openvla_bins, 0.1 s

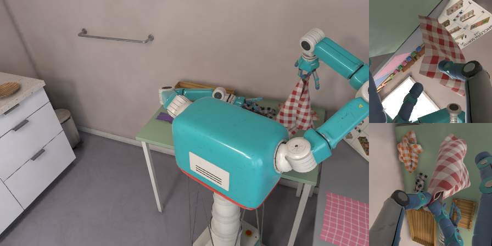R 536 -207 1237, 26 49 83, -89 45 1, 0, tips 0 -8 121, 75 0 122, 0 4 119, -75 0 122. L 376 -60 1486, 89 44 -14, 41 -60 69, 33, tips 0 23 124, 96 0 108, 0 -23 123, -91 0 113. Base. Camera 1095, -9 -78 -62

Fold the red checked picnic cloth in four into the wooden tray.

128 128 128 128 134 138 0 128 128 128 128 128 128 128 128 128 128 128 128 128 128 128 128 128 128 67 128 128 128 128 128 128 128 128 128 128 128 128 128 128 128
